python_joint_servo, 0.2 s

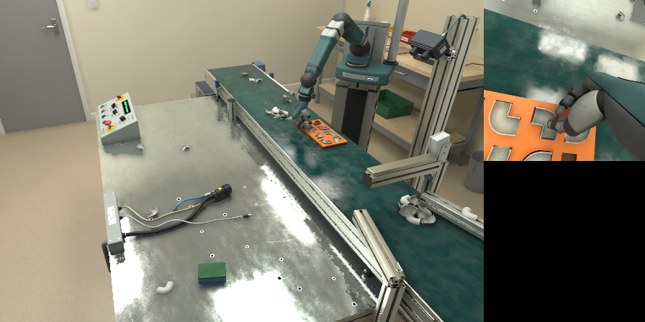R joints 11 52 84 32 57, 666 -82 923, -5 52 -85, 41 -76 -49, 4, tips 19 24 125, 20 45 120, 5 40 64. Torso joints 714. Base. Camera 2286 436 1774, -74 -41 -53, -48 88 0
arm.servo_j([0.195, 0.900, 1.461, 0.563, 0.995])
arm.gripper.move(0.004)
arm.move_thumb(0.019, 0.024, 0.125)
arm.move_index(0.020, 0.045, 0.120)
arm.move_middle(0.005, 0.040, 0.064)
torso.move(0.714)
base.move(0.000, 0.000, 0.000)

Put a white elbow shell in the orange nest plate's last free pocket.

arm.servo_j([0.198, 0.875, 1.464, 0.584, 0.991])
arm.move_index(0.020, 0.044, 0.120)
